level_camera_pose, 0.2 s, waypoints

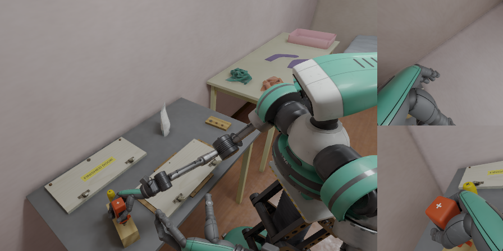R -299 801 476, -45 50 -74, -86 0 52, 20, tips 15 27 124, 21 63 125, 4 61 125, -12 78 122, -28 76 109. L -22 462 297, -35 -8 93, 94 -1 35, 96, tips 15 12 123, 21 -106 124, 4 -106 125, -13 -107 122, -28 -104 102. Base. Camera 970, -2 61 79, 100 3 0
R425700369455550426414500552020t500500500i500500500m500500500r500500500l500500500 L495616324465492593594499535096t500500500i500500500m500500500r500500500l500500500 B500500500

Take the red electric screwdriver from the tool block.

R425700369456550426414500551000t501519495i499487497m501494497r500496499l500498500 B501500500
